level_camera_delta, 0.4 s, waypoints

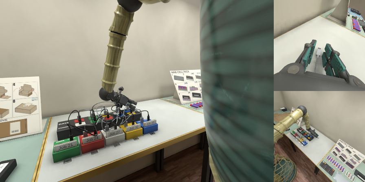R -38 271 869, 60 50 63, 73 0 -69, 30. Base. Camera 1096, 0 20 98, 100 2 0

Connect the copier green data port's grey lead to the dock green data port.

R500500500500499501493 B500500500
